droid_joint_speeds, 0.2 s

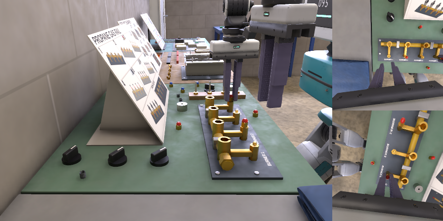R joints 115 10 -113 104 -69 68 -11, 376 3 55, 0 0 -100, 99 10 0, 13. L joints 115 66 -97 122 107 -98 -113, 359 280 147, 0 0 -100, 18 -98 0, 27. Torso joints 291. Base. Camera 531 757 316, 5 -93 -37, -100 -4 -3

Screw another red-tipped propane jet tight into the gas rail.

[0.25, -0.10, -0.25, 0.04, 0.21, -0.27, 2.11, 1.00, 0.00, 0.01, 0.00, 0.01, 0.00, 0.00, 0.00, 0.79, 0.002, 0.000, 0.000, 0.00]
